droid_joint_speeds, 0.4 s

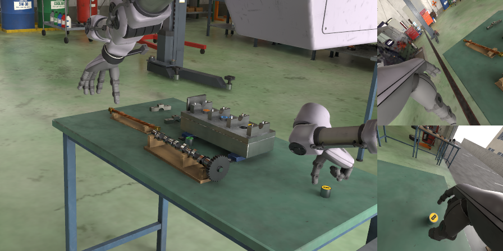R joints -35 6 105 -31 -85 133, 153 -417 54, 15 -8 -98, -50 -87 0, 42, tips 15 8 124, 24 85 126, 5 43 74, -11 40 66, -27 37 59. L joints 59 -18 21 157 46 -156, 705 -47 209, 0 0 -100, -100 0 0, 96, tips 15 12 123, 26 -105 124, 5 -106 125, -16 -106 122, -40 -102 103. Torso joints 620. Base. Camera -465 698 609, 69 -64 -33, -66 -75 6

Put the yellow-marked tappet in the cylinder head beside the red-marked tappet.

[0.02, 0.00, -0.04, 0.00, 0.02, 0.01, 0.57, 0.001, 0.003, 0.000, 0.000, 0.000, 0.000, 0.000, 0.000, 0.000, 0.000, 0.000, 0.000, 0.000, 0.000, 0.000, 0.00, 0.00, 0.00, 0.00, 0.00, 0.00, 0.00, 0.000, 0.000, 0.000, 0.000, 0.000, 0.000, 0.000, 0.000, 0.000, 0.000, 0.000, 0.000, 0.000, 0.000, 0.000, 0.000, 0.000, 0.000, 0.000]
